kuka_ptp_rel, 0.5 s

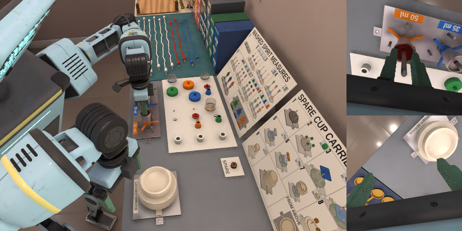R joints 141 14 -91 85 -69 96 -108, 497 -22 237, 0 0 -100, 0 100 0, 110. L joints -33 98 70 139 98 -92 86, 334 338 108, 0 0 -100, -49 87 0, 24. Torso joints 376. Base. Camera 737 -219 755, -31 63 -71, 91 41 -4

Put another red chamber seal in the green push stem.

R: PTP_REL {A1 0.00, A2 -0.11, A3 -0.01, A4 -0.11, A5 0.00, A6 0.02, A7 -0.01}
L: PTP_REL {A1 8.36, A2 -0.04, A3 3.93, A4 -6.19, A5 9.06, A6 -8.90, A7 -4.74}
